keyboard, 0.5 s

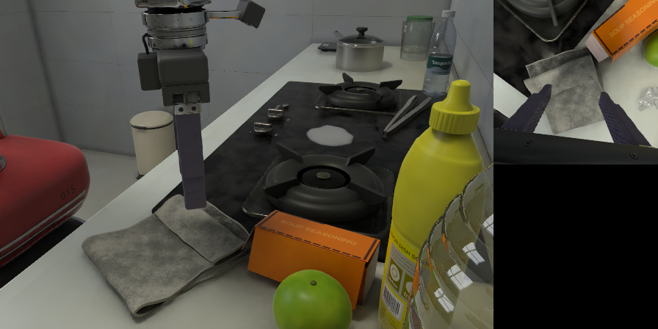R -75 240 447, 0 100 0, 21 0 -98, 81. Camera 342, -1 44 90, 100 2 0

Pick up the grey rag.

> a30 f36 s6 q20 x6
